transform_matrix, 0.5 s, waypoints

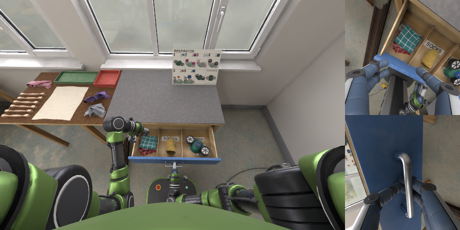R 284 -14 668, 83 -2 -55, -55 1 -83, 0, tips 0 -3 141, 12 2 145, -12 2 144. L 397 202 882, 1 0 -100, 40 -92 0, 56, tips 0 37 145, 12 -36 147, -12 -36 146. Base. Head 0 57. Camera 101 1 1601, 54 0 -84, 0 -100 0
right matrix: -0.019 -0.554 0.832 0.284 -1.000 0.009 -0.016 -0.014 0.002 -0.832 -0.554 0.668; gripper: 0.000; thumb: 0.000 -0.003 0.141; index: 0.012 0.002 0.145; middle: -0.012 0.002 0.144
left matrix: 0.918 0.397 0.006 0.397 0.397 -0.918 0.000 0.202 0.005 0.002 -1.000 0.882; gripper: 0.056; thumb: 0.000 0.037 0.145; index: 0.012 -0.036 0.147; middle: -0.012 -0.036 0.146
base: 0.000 0.000 0.000
head: 0.002 0.999

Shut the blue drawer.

right matrix: -0.018 -0.548 0.837 0.314 -1.000 0.009 -0.016 -0.016 0.001 -0.837 -0.548 0.669; thumb: 0.000 0.010 0.134; index: 0.012 -0.013 0.138; middle: -0.012 -0.010 0.138
left matrix: 0.918 0.397 0.006 0.397 0.397 -0.918 0.001 0.202 0.006 0.002 -1.000 0.882; thumb: 0.000 0.038 0.145; middle: -0.012 -0.036 0.147
